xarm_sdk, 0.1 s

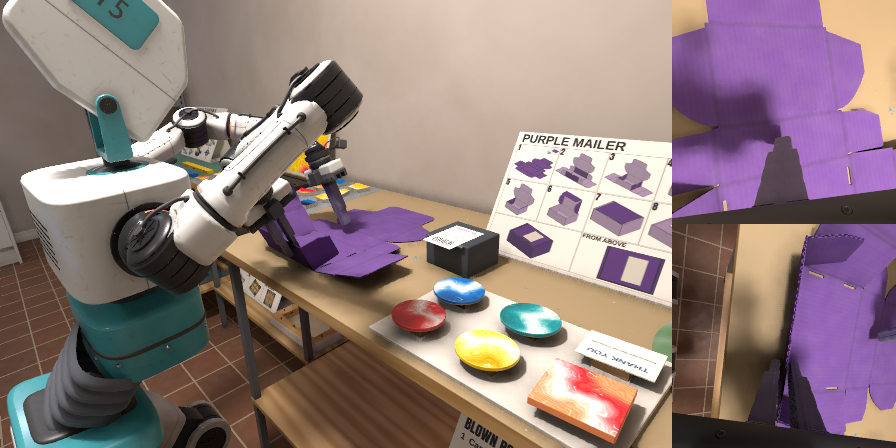R 393 -19 54, 43 8 -90, 90 -6 42, 12. L 619 37 44, 16 -31 -94, -6 -95 30, 0. Base. Camera -133 -814 460, 60 72 -35, 74 -66 -8
right.set_servo_cartesian([393.4, -18.8, 54.1, 154.9, -5.5, 88.9])
right.set_gripper_position(83)
left.set_servo_cartesian([619.3, 36.8, 44.0, 162.0, -9.6, -0.5])
left.set_gripper_position(0)
base.move(0.0, 0.0, 0.0)

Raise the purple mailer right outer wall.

right.set_servo_cartesian([391.1, -19.3, 60.2, 154.9, -5.4, 88.7])
left.set_servo_cartesian([619.4, 37.0, 44.1, 161.9, -9.6, -0.5])
base.move(0.0, -0.1, 0.0)
